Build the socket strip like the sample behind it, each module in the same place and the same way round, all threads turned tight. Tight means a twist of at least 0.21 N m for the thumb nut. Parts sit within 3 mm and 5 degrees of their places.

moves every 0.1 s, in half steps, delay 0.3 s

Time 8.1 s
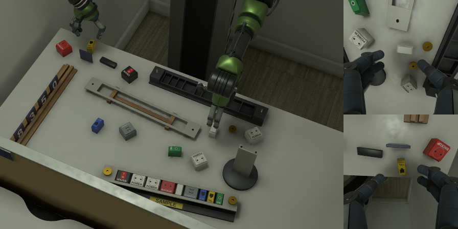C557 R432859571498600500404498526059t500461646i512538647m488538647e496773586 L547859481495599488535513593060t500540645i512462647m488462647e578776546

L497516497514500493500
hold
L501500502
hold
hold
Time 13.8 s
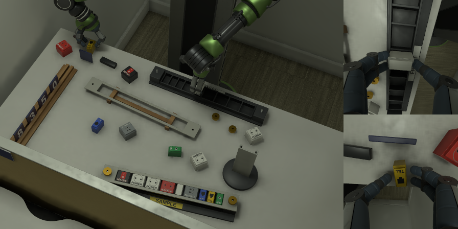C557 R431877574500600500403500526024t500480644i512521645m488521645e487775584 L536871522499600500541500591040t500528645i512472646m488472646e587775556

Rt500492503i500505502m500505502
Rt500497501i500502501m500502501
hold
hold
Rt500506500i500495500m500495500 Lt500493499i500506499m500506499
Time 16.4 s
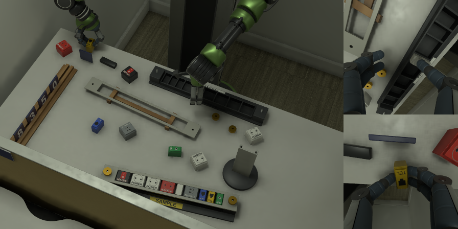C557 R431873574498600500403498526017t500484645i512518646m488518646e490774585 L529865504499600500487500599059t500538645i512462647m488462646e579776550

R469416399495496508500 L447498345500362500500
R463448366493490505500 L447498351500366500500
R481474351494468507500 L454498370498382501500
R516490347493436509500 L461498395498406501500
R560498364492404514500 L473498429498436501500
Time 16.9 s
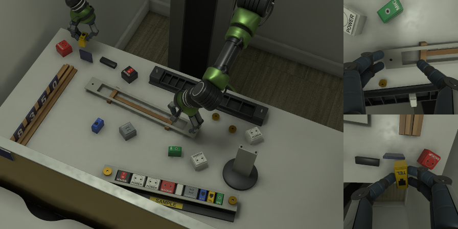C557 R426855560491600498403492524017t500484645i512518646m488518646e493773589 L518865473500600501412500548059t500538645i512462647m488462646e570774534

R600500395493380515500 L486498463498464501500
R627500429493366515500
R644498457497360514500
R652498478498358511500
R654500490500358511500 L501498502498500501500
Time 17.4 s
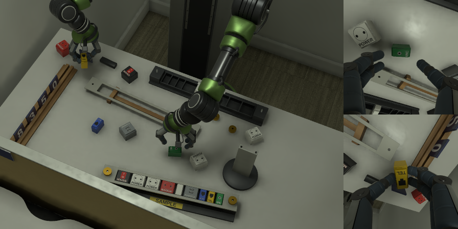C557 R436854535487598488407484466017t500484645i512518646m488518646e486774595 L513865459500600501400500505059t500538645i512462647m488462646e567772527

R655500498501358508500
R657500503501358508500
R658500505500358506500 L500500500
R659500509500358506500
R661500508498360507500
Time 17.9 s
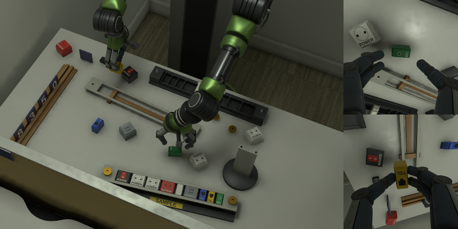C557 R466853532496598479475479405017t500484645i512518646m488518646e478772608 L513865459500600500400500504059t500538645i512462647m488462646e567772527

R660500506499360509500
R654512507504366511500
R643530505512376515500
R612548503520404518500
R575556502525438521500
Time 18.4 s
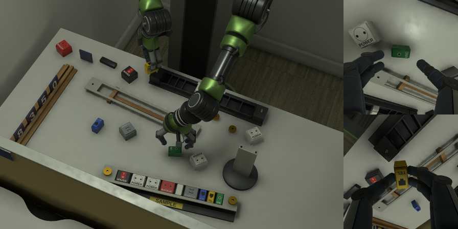C557 R497854532509598482563481425017t500484645i512518646m488518646e463773602 L513865459500600500400500504059t500538645i512462647m488462646e567772527

R540546500522468519500
R517528500516488513500
R505512502t500513495i500487495m500487495
hold
hold
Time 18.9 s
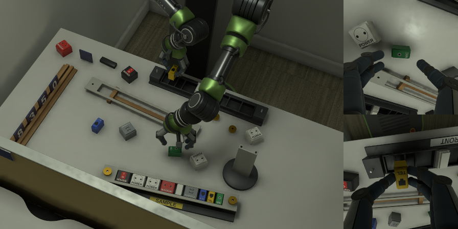C557 R512863533501600498591498458017t500484645i512518646m488518646e472776585 L513865459500600500400500504059t500538645i512462647m488462646e567772527

hold
hold
R501514502497500499500 L501522502t500499500i500501500m500501500
R501530504495498498500 L499544503t500494500i500505500m500505500
R500538504 L499562503t500499500i500501500m500501500
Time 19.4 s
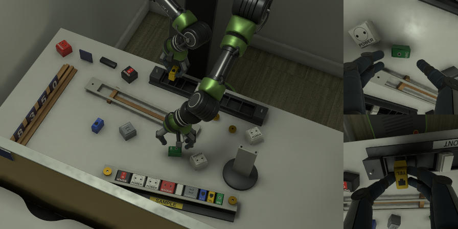C557 R512863533500600500591500458017t500484645i512518646m488518646e473776584 L513865459500600500400500504059t500538645i512462647m488462646e567772527

R500538504 L499564503t500493499i500506499m500506499
R499534503 L500546500t500500501i500501500m500501500
R501532502 L501526502
R501532502
R501530504 Lt500501500
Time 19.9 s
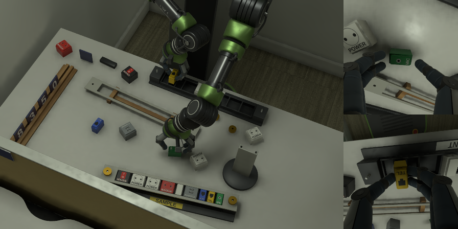C557 R512870533501600498591498459017t500484645i512518646m488518646e474776584 L512875459500600500400500505049t500533645i512467646m488467646e563769520

R501522502
hold
hold
hold
hold
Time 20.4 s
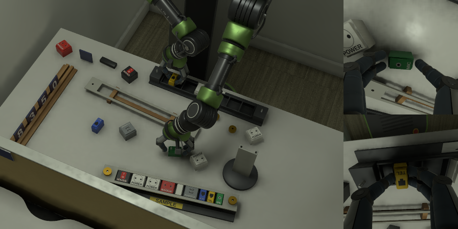C557 R512875533501600498591498459017t500484645i512518646m488518646e476776582 L513877459500600500400500504052t500535646i512466647m488466646e563769519

Rt500510497i500490497m500490497 Lt500496500i500504500m500504500
Rt500503499i500497499m500497499 Lt500495500i500505500m500505500
Rt500499500i500501500m500501500 Lt500495500i500505500m500505500
Rt500498500i500502500m500502500 Lt500495500i500505500m500505500
Rt500497500i500503500m500503500 Lt500495500i500505500m500505500
Rt500496500i500504500m500504500 Lt500499500i500501500m500501500
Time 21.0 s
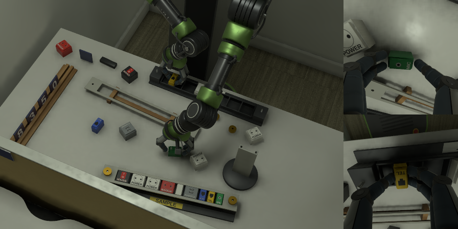C557 R512875533501600498591498459018t500483646i512518646m488518646e476776581 L513877459500600500400500504046t500532646i512469647m488469647e563769519

Rt500487500i500512500m500512500 Lt500493498i500505499m500504499
Rt500481500i500517500m500517500 Lt500487496i500509498m500509498
Rm500514500 Lt500484495i500512497m500512497
hold
Rt500494500 Li500514497m500513497
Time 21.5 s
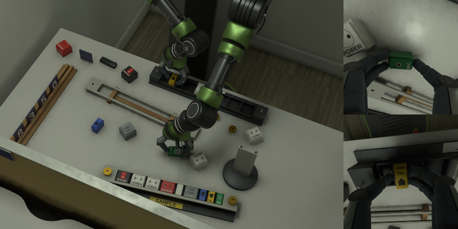C557 R512875533501600498591498459036t500474646i512527647m488527647e476776581 L513877459500600500400500504041t500529646i512471647m488471647e563769519

Rt500494500
Rt500494500
Rt500494500
Rt500494500
Rt500494500
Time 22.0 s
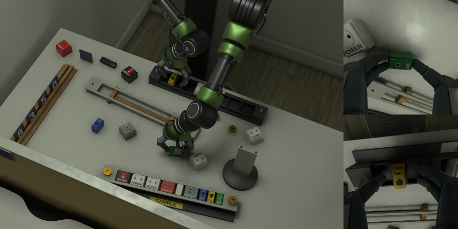C557 R512875533501600497591498459057t500463645i512538646m488537647e476776581 L513877459500600500400500504040t500528645i512471647m488471647e563769519

R498494505
R496474506
R492450501500498500500 L501494502
R470428483500484500500 L501476502
R445420461500466500500t500500501 L500452504500502500500
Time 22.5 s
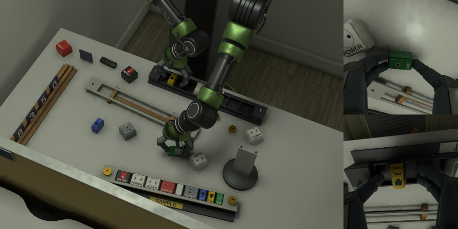C557 R512875533501600497591498459060t500460645i512538646m488538647e475776582 L513877459500600500400500504040t500528645i512471647m488471647e563769519

R409438434501444502500t500503500 L499422520500514500500
R381462414499426503500 L496406546500530500500
R360484400500414504500t500503500 L493420590500562500500
R350494396500408504500 L491448631500592500500
R347498393498406505500t500501500 L487476661500614500500
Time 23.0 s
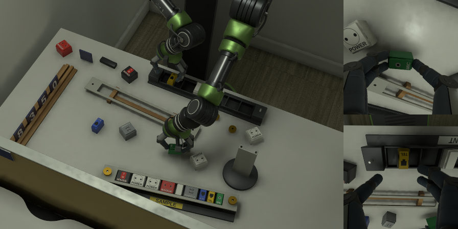C557 R503862527502600498597497477062t500459646i512538646m488538647e470775589 L512869460500600500400500508040t500528645i512471647m488471647e567772527

R346498391498404505500 L486490674500626500500
R346500391498404505500 L483498679502630499500
R348500390498406505500 L485500683502632499500
R351502393498408505500 L485500683502632499500
R360504399495414504500 L487500682502632499500
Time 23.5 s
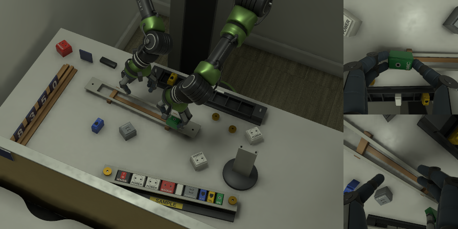C557 R475861506503600500593497537059t500461646i512538646m488538647e473775591 L510861486500600499425501566040t500528645i512471647m488471647e572775541

R384514417495432504500 L486502676502628499500
R416522442495452504500 L487504667504620499500
R451522467495472504500 L491510636504596500500
R477514485 L495516600504572500500
L497514561503544501500
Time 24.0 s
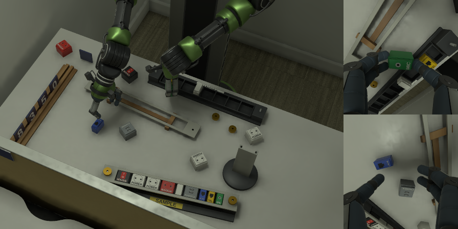C557 R449863487502600502559498581059t500461646i512538646m488538647e473775579 L507861520500600498502502600040t500528645i512471647m488471647e575775547

L499510532
hold
L501502504502502499500
L501500502
hold
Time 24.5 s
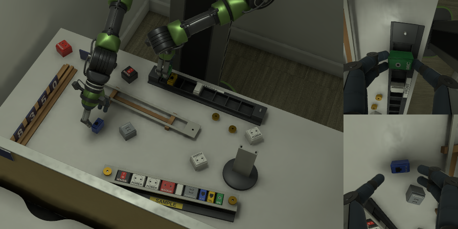C557 R444865484500600500552500586059t500461646i512538646m488538647e472775576 L506863536500600500541500591040t500528645i512471647m488471647e574775548

hold
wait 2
R503498503
hold
hold
R503498501
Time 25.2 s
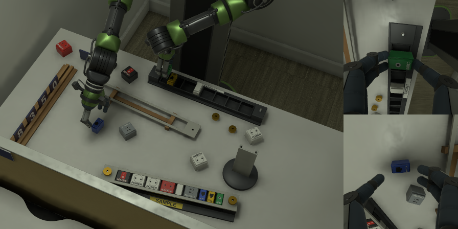C557 R445865484500600500552500586059t500461646i512538646m488538647e472775576 L506863536500600501541499591040t500528645i512471647m488471647e573775548

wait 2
R502522499t500502500i500499500m500499500 L497514503498500501500
R501546497500498500500t500507499i500495500m500495500 L496528506
R502564499t500502500i500499500m500499500 L494538507
R502564499t500507499i500494499m500494499 L497536503498500501500
R503548501t500499500i500499500m500499500 L496534501
Rt500499500 L499532503
L501532502
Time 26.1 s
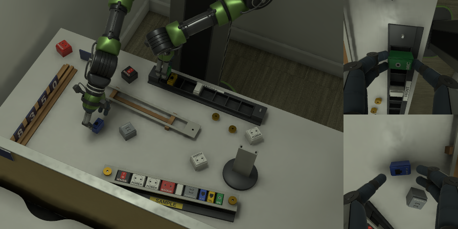C557 R445872484500600500551500586053t500465645i512535646m488535647e471775572 L505867537500600500541500591040t500528645i512471647m488471647e571775547

L503530503
L503522501
hold
hold
hold
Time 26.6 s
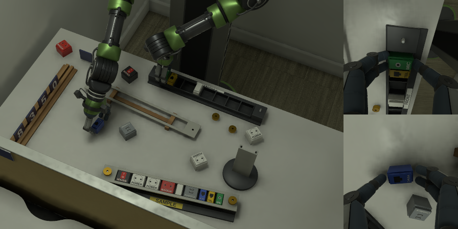C557 R445877484500600500551500586052t500465645i512534646m488534647e471775570 L505874537500600499541501591040t500528645i512471647m488471647e568775546

L501500502
Lt500487497i500514496m500514496
Rt500504500i500496500m500496500 Lt500490498i500511497m500510497
Rt500505500i500495500m500495500 Lt500497499i500504499m500504499
Rm500495500 Lt500500499i500499500m500499500
Rt500505500i500495500m500495500 L501498502t500501499i500497500m500497500
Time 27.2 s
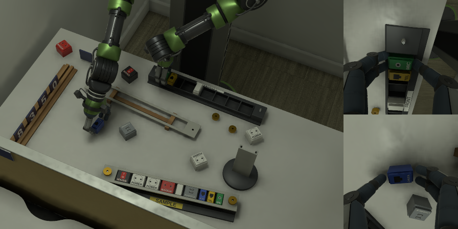C557 R445877484500600500551500586052t500465645i512534646m488534647e471775570 L504875537500600499541501591040t500528645i512472647m488472646e568775546

Rt500504500i500495500m500495500 Lt500502500i500496500m500496500
Rt500499500i500499500m500499500 Lt500504500i500495500m500495500
Rt500505499i500497499m500496499 Lt500509501i500492500m500493500
Rt500511497i500492498m500492498 Lt500507501i500494500
Rt500517495i500489497m500489497
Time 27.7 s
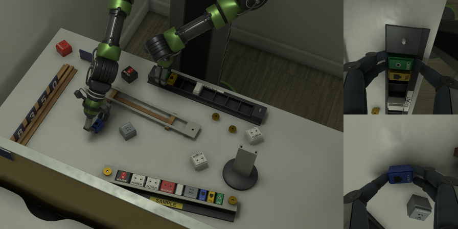C557 R445877484500600500551500586042t500470645i512529647m488529647e471775570 L504875537500600499541501591046t500531645i512468647m488468646e568775546

Rt500515496m500489497
Rt500515496i500488497m500488497 Lt500501500
Rm500487497
L503494501
L503476497499504503500
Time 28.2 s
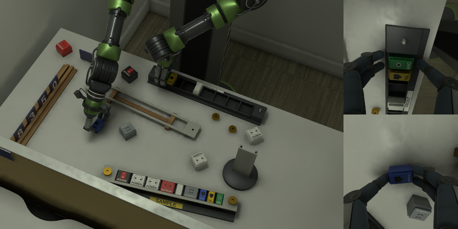C557 R445877484500600500551500586039t500471645i512528646m488528647e471775570 L504875537500600499541501591060t500539646i512462647m488462646e568775546

R501494502 L508454486498512505500
R501476502 L517444449496540508500
R503454503 L533446406494572507500
R514424510 L546464366491602503500
R531408520500498500500 L554480341491620499500
R565420544 L558492329492630495500
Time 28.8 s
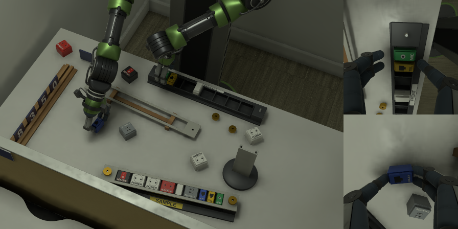C557 R445874483500600500551500586039t500471645i512528646m488528647e471775572 L506867530496600498556504583060t500539646i512462647m488462646e572775547

R600448567500496500500 L560496324494634489500
R628474585502494499500 L564498322497636486500
R639488593502494499500 L563498321499636485500
R644494596500494500500 L563498321498636488500
R643498596500494500500 L563498321497636491500
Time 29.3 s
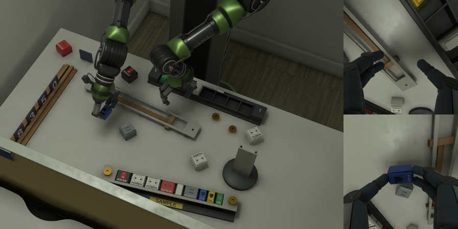C557 R458861492500600500549500587039t500471645i512528646m488528647e474775588 L516865498494600499599506514060t500539646i512462647m488462646e567775542

R644500596499494498500 L563498325495634493500
R643500596499494498500 L560498335494628496500
R645500597499494498500 L551498362495608498500
R644500596499494498500 L539498394495582498500
R639502593501494497500 L524498433495552498500
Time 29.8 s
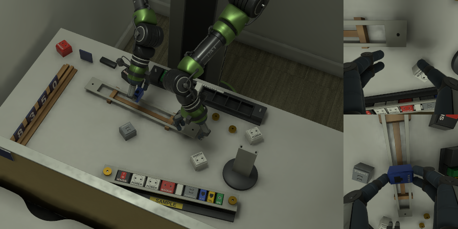C557 R486861510499600500546500589039t500471645i512528646m488528647e467774602 L528865464498600502573502432060t500539646i512462647m488462646e567774535

R630504586501494497500
R605510570
R577516552502496499500 L501498497
R544516533
R523510517
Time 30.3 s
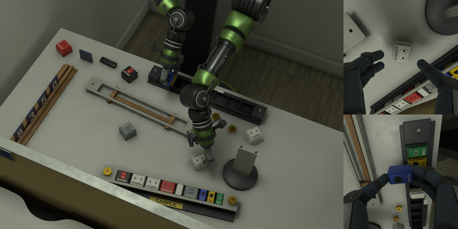C557 R512861527500600499542501591039t500471644i512528646m488528647e459774596 L533865450500600500544500410060t500539646i512462647m488462646e567773532

hold
hold
hold
hold
hold
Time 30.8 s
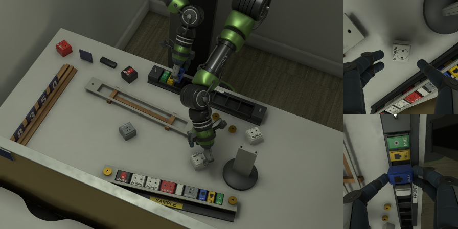C557 R517863531500600500541500591039t500471645i512528646m488528647e460774593 L533865450500600500543500410060t500539646i512462647m488462646e568773532

R501516502499502498500 L501522502t500496500i500504500m500503500
R501530502 L503546501i500503500
R501538502 L503564501t500497500i500503500
R500538500500502500500 L500566500t500495499i500504500m500504500
R500534500 L501548502t500499500i500501500m500501500
R501532502
R501532502 Lt500502500
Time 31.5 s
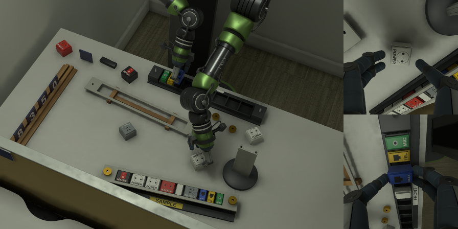C557 R517867531501600500542500591039t500471645i512528646m488528647e461774592 L533872450500600500543500410054t500536646i512465647m488465646e565772528

R501530504
R501524502
hold
L500500500
hold
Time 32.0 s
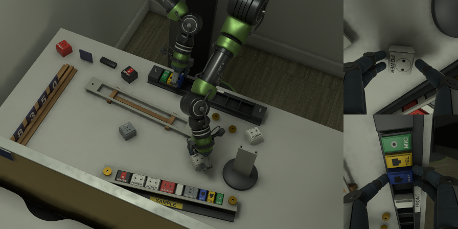C557 R517874531501600500543500590039t500472644i512528646m488528647e464775590 L533877450500600500543500410052t500535645i512466647m488466646e563771525

hold
Rt500513497
Rt500510498i500491498m500490498 Lt500496500i500504500m500504500
Rt500503499i500497499m500497499 Lt500495500i500505500m500505500
Rt500499500i500501500m500501500 Li500505500
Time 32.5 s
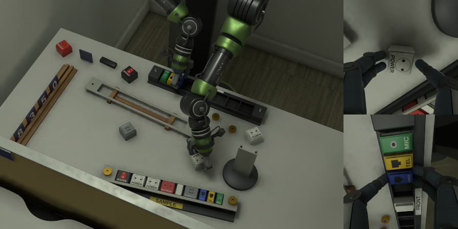C557 R517875531501600500543500590040t500471645i512528646m488528647e465775590 L533877450500600500543500410052t500535645i512466647m488466646e563771525

R501498502t500498500i500502500m500502500 Lt500495500i500505500m500505500
Rt500497500i500503500m500503500 Lt500495500i500505500m500505500
Rt500496500i500504500m500504500 Lt500501500i500501500m500501500
Rt500492500i500508500m500508500 Lt500495499i500504499m500504499
Lt500489497i500508498m500508498
Lt500483495i500512497m500511497
Lt500485496
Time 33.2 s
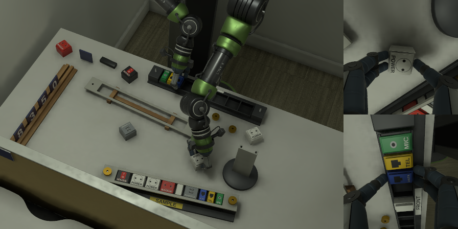C557 R517875531501600500543500590048t500467645i512532646m488532647e464775590 L533877450500600500543500410043t500531646i512471647m488471647e563771525

Rt500500501 Lt500485496i500513497m500512497
Rt500500501
R501494502
R501474502
R495450504500506500500 L501494502
R468428512500530500500 L501472502
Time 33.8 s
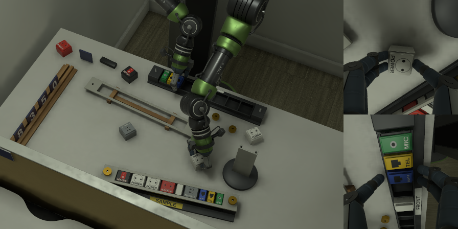C557 R517875531501600500543500590059t500461646i512538646m488538646e464775590 L533877450500600500543500410040t500529645i512472647m488472646e563771525

R434420524500560500500 L502448506500502500500
R394438542502596499500 L506418523501510502500
R364464553502622499500 L517404551500520500500
R345486560503640501500 L532422597500536500500
R340496562501646504500 L546450634500550500500
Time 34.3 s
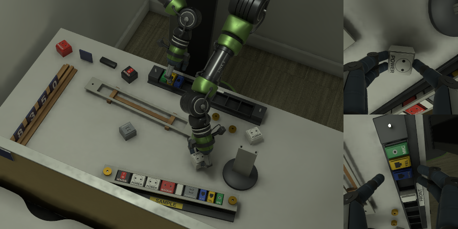C557 R510863533501600500564499577060t500461646i512538646m488538646e458773596 L533871450500600500542500409040t500529645i512472647m488472646e566773530

R343498560501644504500 L554478657500558500500
R350498560501640504500 L556490661500562500500
R361500556501630504500 L553496653500560500500
R370500553503622503500 L550498641500556500500
R377502548505614502500 L547500632501552502500
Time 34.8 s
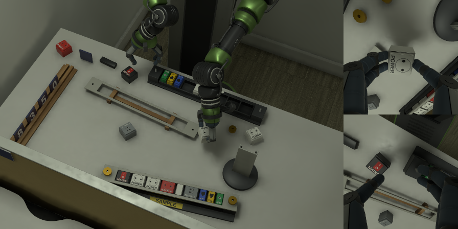C557 R479861544502600500600498494060t500461646i512538646m488538646e458770612 L541861474500600500513500401040t500529645i512472647m488472646e585775558

R384502543511608502500 L543500623501548502500
R387502540517604500500 L541500617501544502500
R386502538523602498500 L537502610500542500500
R381502540518606497500 L530508593500536500500
R373500543514612497500 L525516572500528500500
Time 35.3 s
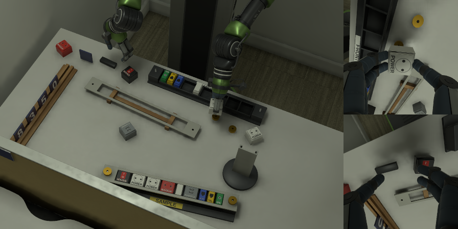C557 R455861554502600504567501426060t500461646i512538646m488538646e480770615 L550861500500600500477500403040t500529645i512472647m488472646e601768579

R364500548504620505500 L516516549500520500500
R354500554493630515500
R349502558489636523500
R346506562489638523500
R365512555496622517500 L501500504501500502500
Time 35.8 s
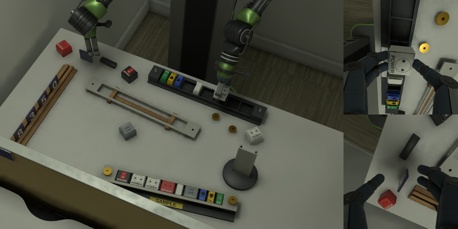C557 R431861562508600506497506400060t500461646i512538646m488538646e486774594 L555863513500600500459500409040t500529645i512472647m488472646e610763586

R396522543500592506500 L501500502
R435524526502558499500
R467518514
R488508507502512499500
R497502503
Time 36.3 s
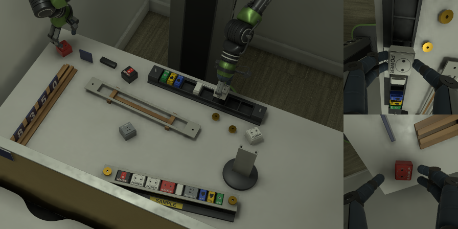C557 R407864571500600499430499429060t500461646i512538646m488538646e471776583 L555863514499600500459500409040t500529645i512472647m488472646e610763586

hold
hold
hold
hold
R500500500
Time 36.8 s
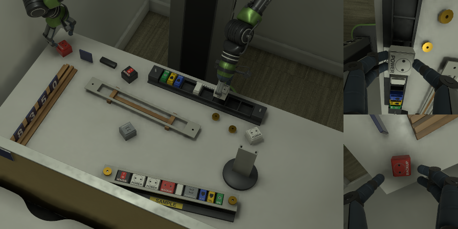C557 R406865572500600500426500433060t500461646i512538646m488538646e468775582 L555863514499600500459500409040t500529645i512472647m488472646e610763586

R499502498
hold
hold
hold
R500522500t500504500i500496500m500496500 L502514499
R500544500t500504499i500497500m500497500 L502530499503500501500
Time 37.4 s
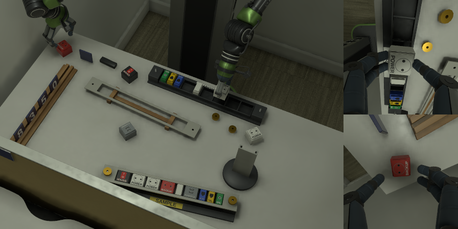C557 R405866571500600500426500433060t500461646i512538646m488538646e468775582 L555863514499600500459500409040t500529645i512472647m488472646e610763586

R500562500t500503500m500497500 L502538499
R500564500t500505499i500497500m500496500 L503538501
R500548500t500500501i500499500m500499500 L502534499501500502500
Rt500499500 L502532499
R503510501 L503532501
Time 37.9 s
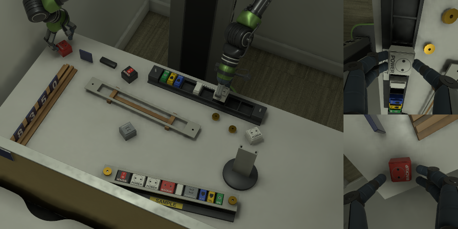C557 R405874571500600500426500433052t500465645i512535646m488534647e464775580 L555868514499600501459501409040t500529645i512472647m488472646e607764585

L501532502
L501522502
L500512500
hold
hold
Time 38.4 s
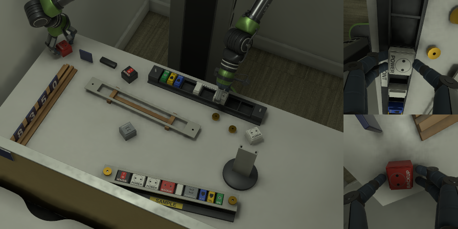C557 R405877571500600500426500433053t500464645i512534646m488534647e462775580 L555874514498600501459500409040t500529645i512472647m488472646e605766583

hold
Rt500505500i500495500m500495500 Lt500493499i500507499m500506499
Lt500500499i500501500m500501500
Rt500505500m500495500 Lt500501500i500498500m500498500
Rt500505500i500495500m500495500 Lt500502500i500497500m500497500
Rt500505500m500495500 Lt500503500i500496500m500496500
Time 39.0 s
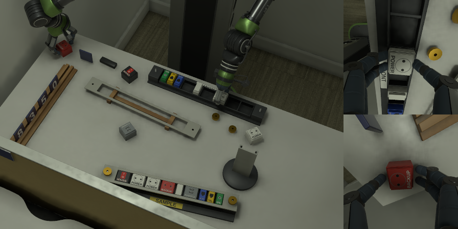C557 R405877571500600500426500433049t500466645i512533646m488532647e462775580 L555875514498600501459500409041t500529645i512472647m488472647e605766583

Rt500501500i500500501m500499500 Lt500508500i500492500m500492500
Rt500506498i500496499m500496499
Rt500512497i500492498m500491498 Lt500505501m500495500
Rt500516496i500488497m500488497
Rm500488497
